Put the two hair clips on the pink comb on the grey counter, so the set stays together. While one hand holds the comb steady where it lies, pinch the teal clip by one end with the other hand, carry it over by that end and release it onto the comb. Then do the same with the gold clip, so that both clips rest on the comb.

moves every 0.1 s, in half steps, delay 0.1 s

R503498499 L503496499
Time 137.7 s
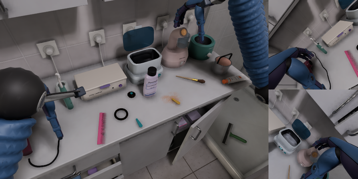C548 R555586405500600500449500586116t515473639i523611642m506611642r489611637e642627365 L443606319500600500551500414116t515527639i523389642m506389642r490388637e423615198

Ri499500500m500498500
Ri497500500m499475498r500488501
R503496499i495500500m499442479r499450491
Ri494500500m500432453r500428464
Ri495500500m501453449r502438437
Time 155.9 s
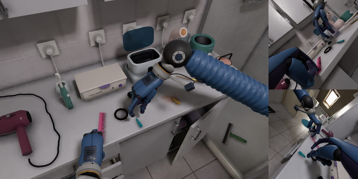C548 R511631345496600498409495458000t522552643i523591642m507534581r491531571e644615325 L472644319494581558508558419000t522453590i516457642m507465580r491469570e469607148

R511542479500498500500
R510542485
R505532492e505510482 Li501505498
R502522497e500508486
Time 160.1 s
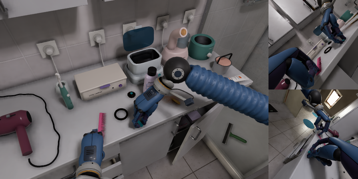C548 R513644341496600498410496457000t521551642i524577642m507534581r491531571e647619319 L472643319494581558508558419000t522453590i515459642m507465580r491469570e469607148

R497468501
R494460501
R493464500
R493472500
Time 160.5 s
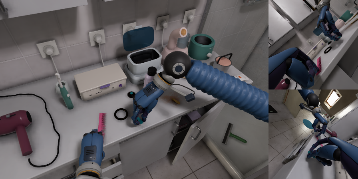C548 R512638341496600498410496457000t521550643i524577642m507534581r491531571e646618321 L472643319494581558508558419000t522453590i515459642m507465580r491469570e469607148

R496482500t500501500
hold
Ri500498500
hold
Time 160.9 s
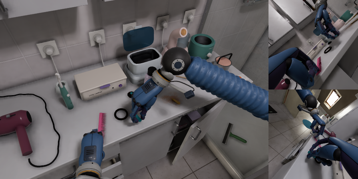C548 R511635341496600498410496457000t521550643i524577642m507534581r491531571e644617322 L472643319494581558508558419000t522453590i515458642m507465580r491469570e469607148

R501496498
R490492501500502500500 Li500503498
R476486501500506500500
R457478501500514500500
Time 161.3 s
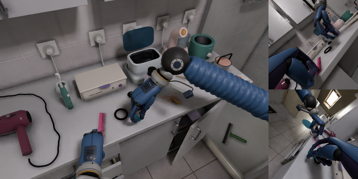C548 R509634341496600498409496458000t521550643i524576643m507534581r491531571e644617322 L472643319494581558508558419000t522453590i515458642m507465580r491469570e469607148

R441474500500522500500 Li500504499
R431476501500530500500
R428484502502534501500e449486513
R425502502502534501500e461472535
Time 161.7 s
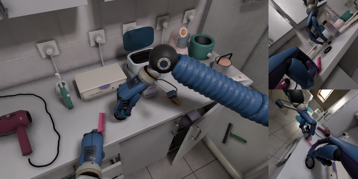C548 R496630341496600498403496475000t521550643i524576643m507534581r491531571e633617321 L472643319494581558508558419000t522453590i515458642m507465580r491469570e469607148

R427516506502534501500e458478521 L503502499
R434530503501528503500
R443540500501520503500
R464538501502512501500
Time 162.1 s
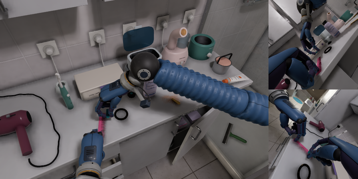C548 R481635342496600499400496496000t521550643i524576643m507534581r491531571e623613324 L472643319494582558508558419000t522453590i515458642m507465580r491469570e469607148

R483532501
R496524500
R500518500
hold
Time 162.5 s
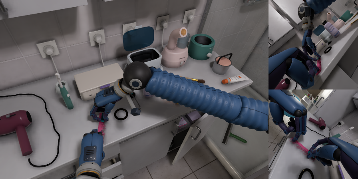C548 R477642342496600500400496500000t521550643i524576643m507534581r491531571e619614321 L472643319494581558508558419000t522453590i515458642m507465580r491469570e470607148

R503500499 Li500503498
hold
hold
Rt499500500i500503500
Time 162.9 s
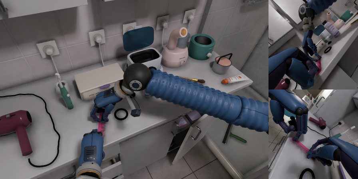C548 R477643342496600500400496500000t521550643i524576643m507534581r491531571e619614320 L472643319494581558508558419000t522453590i515458642m507465580r491469570e470607148

Ri499503500
Rt499500500i499503500
Rt501500500i500503500 Li500504499
Ri500503500
Ri500503500
Ri500503500
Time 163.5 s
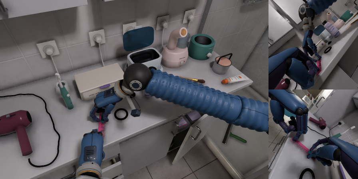C548 R477643342496600500400496500000t521550643i523581642m507534581r491531571e619614320 L472643319494581558508558419000t522453590i515458642m507465580r491469570e470607148

Ri500503500
Ri501503500
Ri501503500
Rt499500500i500503500
Ri500503500
R503494499i500504500
R506482499
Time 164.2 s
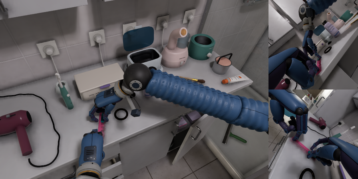C548 R477643342496600500400496500000t521550643i524587642m507534581r491531571e619614320 L472643319494581558508558419000t522453590i515458642m507465580r491469570e470607148

R510468499
R519450500500492500500
R531444500500484500500i499501500
R548456499502476501500
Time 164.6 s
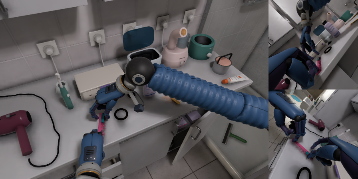C548 R479636342496600500400496496000t521550643i524590642m507534581r491531571e621613322 L472643319494581558508558419000t522453590i515458642m507465580r491469570e470607148

R560480498503468502500
R564494500503464502500
R559498500503464502500
R556500497502464501500
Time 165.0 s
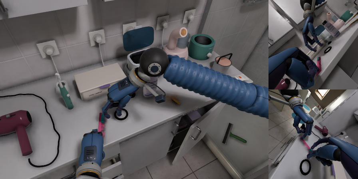C548 R491632342494600502404495473000t521550643i523590642m507534581r491531571e631611329 L472643319494581558508558419000t522453590i515458642m507465580r491469570e470607148

R556500497502464501500
R556500497502464501500
R558500499504464500500
R559498500504468500500
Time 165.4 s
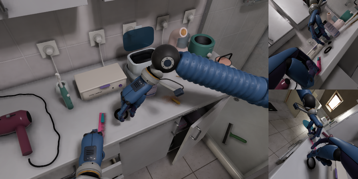C548 R502632342492600503414495449000t521550643i523590642m507534581r491531571e641608334 L472643319494581558508558419000t522453590i515458642m507465580r491469570e469607148

R558498499502472501500
R550500499500478500500
R539500498500486500500
R522498499500492500500
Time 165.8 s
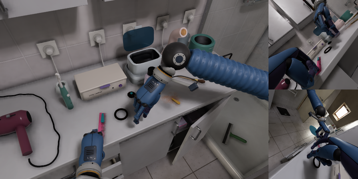C548 R513633342491600504426496433000t521550643i523590642m507534581r491531571e650605338 L472643319494581558508558419000t522453590i515458642m507465580r491469570e469606148

hold
hold
hold
Re492514483
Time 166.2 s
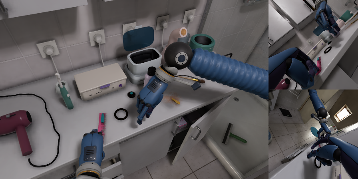C548 R515633342491600503427496432000t521550643i523590642m507534581r491531571e652605338 L472643319494581558508558419000t522453590i515458642m507465580r491469570e469606148

Re480536457
Re470550439
Re465550431
Re463546432
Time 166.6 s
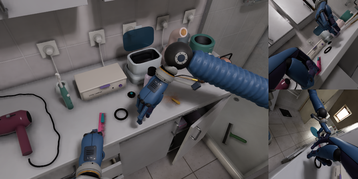C548 R515633342491600503427495432000t521550643i523590642m507534581r491531571e648611331 L472643319494581558508558419000t522453590i515458642m507465580r491469570e469606148

Re459542429
Re456540427
Re453536428
Re461524445
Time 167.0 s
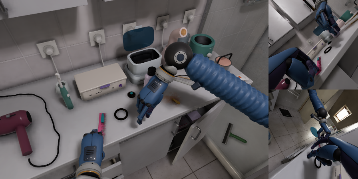C548 R515633342491600503427495432000t521550643i523591642m507534581r491531571e640620316 L472643319494581558508558419000t522453590i515458642m507465580r491469570e469606148

Li501503498
hold
hold
Li500504498
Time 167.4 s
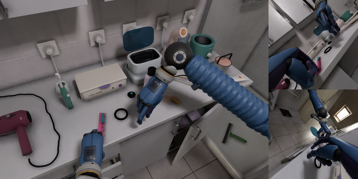C548 R515633342491600503427495432000t521550643i523591642m507534581r491531571e636623308 L472643319494582558508558419000t522453590i516458642m507465580r491469570e470606148

hold
R508496503
R520496510e529490530
R538496522e549484543
R557496533 Li500504499
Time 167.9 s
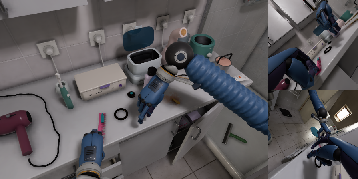C548 R516633343491600503427496432000t521550643i523591642m507534581r491531571e638623311 L472644319494581558508558419000t522453590i515458642m507465580r491469570e470607148

R571496545
R580496553
R583494559
R582492566e555486518
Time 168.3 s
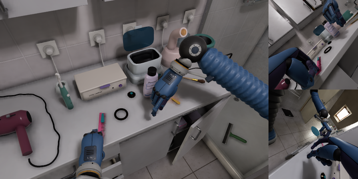C548 R530632352491600503427496432000t521550643i523591642m507534581r491531571e651620316 L472643319494582558508558419000t522453590i515458642m507465580r491469570e469607148

R575492569e545484519
R562494567e533482523
R547494560
R529494547
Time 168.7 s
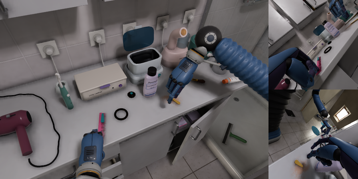C548 R545631366491599503427495432000t521550643i523591642m507534581r491531571e662617321 L472643319494582558508558419000t522453590i515458642m507465580r491469570e469606148

R517494530
hold
R503496502
hold
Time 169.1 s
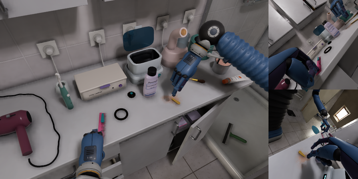C548 R550631373491600503427495432000t521550643i523591642m507534581r491531571e664615324 L472643319494582558508558419000t522453590i515458642m507465580r491469570e469606148

hold
Re491506492
Re476518478
Re462524467
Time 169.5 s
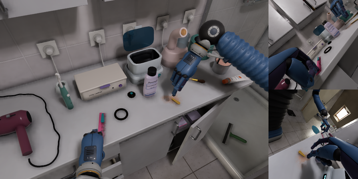C548 R550631373491600503427496432000t521550643i523591642m507534581r491531571e663615323 L472643319494582558508558419000t522453590i515458642m507465580r491469570e469606148

Re460524466
hold
hold
R503498499
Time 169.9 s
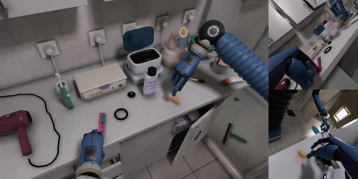C548 R550631373491600503427495432000t521550643i523591642m507534581r491531571e657619317 L472643319494581558508558419000t522453590i515458642m507465580r491469570e469606148

hold
hold
R505508496
R510522492500498500500e504508486
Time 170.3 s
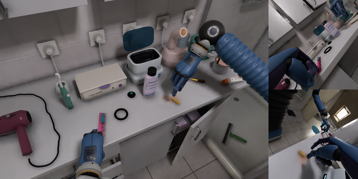C548 R550631373491600503427496432000t521550643i523591642m507534581r491531571e657619317 L472643319494582558508558419000t522453590i515458642m507465580r491469570e469606148

R513536487500496500500
R513542487500496500500
R511540490
R506530494500498500500
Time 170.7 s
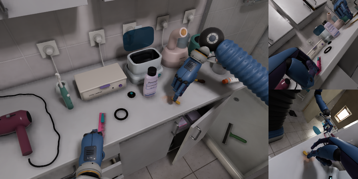C548 R552638371491600503429496430000t521550643i523591642m507534581r491531571e659621314 L472643319494582558508558419000t522453590i515458642m507465580r491469570e469606148

R504520498
R503514499
R503508499
hold
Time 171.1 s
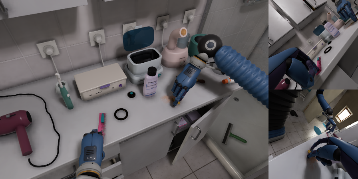C548 R552644370491600503429496429000t521550643i523591642m507534581r491531571e661621312 L472643319494582558508558419000t522453590i515458642m507465580r491469570e469606148

Rt501499500
hold
Ri501497500
hold
Ri501497500
Ri500497500
